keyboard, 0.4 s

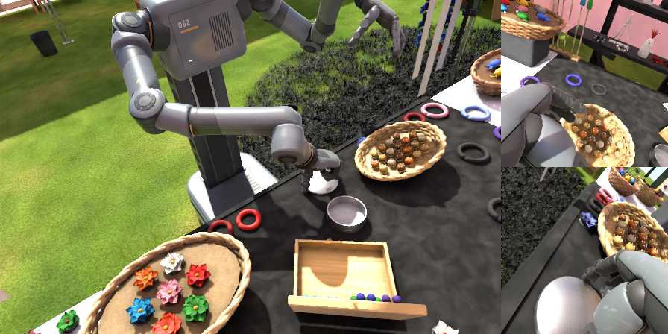R 112 649 607, 2 100 0, 89 -2 45, 65, tips 16 -9 123, 28 100 125, 6 44 71, -13 40 63. L 282 385 829, -41 65 -63, -90 -18 39, 96, tips 17 13 122, 29 -106 124, 6 -107 125, -18 -107 121. Camera 662, -9 68 72, 99 14 0

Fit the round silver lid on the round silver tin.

R> r23 w1 x16 middle 0 0 -3 ring 0 1 -2
